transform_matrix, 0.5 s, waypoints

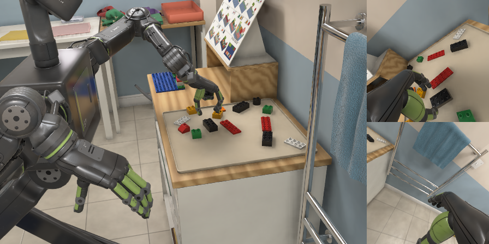R 241 -441 242, 0 0 -100, 100 0 0, 96, tips 15 -12 123, 21 106 124, 4 106 125, -13 107 122, -28 104 102. L 443 252 70, -1 1 -100, -95 -32 1, 46, tips 15 -16 124, 24 -77 125, 6 -77 125, -10 -40 66, -21 -39 59. Base. Camera 391 -976 679, -3 88 -47, 100 0 -6
right matrix: -0.001 1.000 -0.001 0.241 1.000 0.001 0.000 -0.441 0.000 -0.001 -1.000 0.242; gripper: 0.096; thumb: 0.015 -0.012 0.123; index: 0.021 0.106 0.124; middle: 0.004 0.106 0.125; ring: -0.013 0.107 0.122; little: -0.028 0.104 0.102
left matrix: 0.325 -0.946 -0.011 0.443 -0.946 -0.325 0.008 0.252 -0.012 0.008 -1.000 0.070; gripper: 0.046; thumb: 0.015 -0.016 0.124; index: 0.024 -0.077 0.125; middle: 0.006 -0.077 0.125; ring: -0.010 -0.040 0.066; little: -0.021 -0.039 0.059
base: 0.000 0.000 0.000

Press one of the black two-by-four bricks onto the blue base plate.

right matrix: 0.000 1.000 0.000 0.241 1.000 0.000 0.001 -0.441 0.001 0.000 -1.000 0.242
left matrix: 0.325 -0.946 -0.010 0.446 -0.946 -0.325 0.006 0.242 -0.009 0.008 -1.000 0.046; index: 0.024 -0.078 0.125; middle: 0.006 -0.078 0.125
